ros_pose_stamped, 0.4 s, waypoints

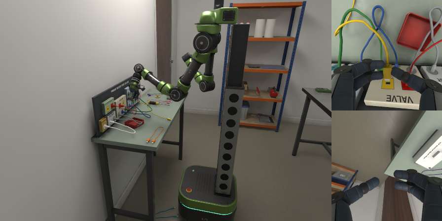R 251 -518 1052, 9 -28 -95, 85 52 -7, 26, tips 0 -22 130, 12 21 131, -12 21 131. L 599 138 1010, 15 -8 -98, 12 99 -6, 10, tips 0 15 129, 12 -12 130, -12 -12 130. Base. Camera -20 1548 1544, 23 -90 -37, -97 -25 0
right_pose: {position: {x: 0.2512, y: -0.5182, z: 1.0523}, orientation: {x: 0.480, y: 0.864, z: -0.103, w: 0.110}}
right_gripper: {position: 0.0261}
right_thumb: {thumb_x: 0.0000, thumb_y: -0.0221, thumb_z: 0.1297}
right_index: {index_x: 0.0115, index_y: 0.0210, index_z: 0.1309}
right_middle: {middle_x: -0.0115, middle_y: 0.0212, middle_z: 0.1307}
left_pose: {position: {x: 0.5994, y: 0.1382, z: 1.0100}, orientation: {x: 0.058, y: 0.994, z: -0.035, w: 0.080}}
left_gripper: {position: 0.0100}
left_thumb: {thumb_x: 0.0000, thumb_y: 0.0152, thumb_z: 0.1286}
left_index: {index_x: 0.0115, index_y: -0.0122, index_z: 0.1301}
left_middle: {middle_x: -0.0115, middle_y: -0.0117, middle_z: 0.1301}
base: {forward: 0.0000, left: 0.0000, turn_left: 0.000}

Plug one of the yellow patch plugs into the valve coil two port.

right_pose: {position: {x: 0.2509, y: -0.5183, z: 1.0522}, orientation: {x: 0.480, y: 0.864, z: -0.102, w: 0.110}}
right_thumb: {thumb_x: 0.0000, thumb_y: -0.0218, thumb_z: 0.1293}
right_index: {index_x: 0.0115, index_y: 0.0214, index_z: 0.1312}
right_middle: {middle_x: -0.0115, middle_y: 0.0218, middle_z: 0.1308}
left_pose: {position: {x: 0.6472, y: 0.1381, z: 0.9790}, orientation: {x: 0.039, y: 0.997, z: -0.035, w: 0.055}}
left_gripper: {position: 0.0000}
left_thumb: {thumb_x: 0.0000, thumb_y: 0.0060, thumb_z: 0.1239}
left_index: {index_x: 0.0115, index_y: -0.0027, index_z: 0.1241}
left_middle: {middle_x: -0.0115, middle_y: -0.0033, middle_z: 0.1252}
base: {forward: 0.0001, left: 0.0001, turn_left: 0.000}
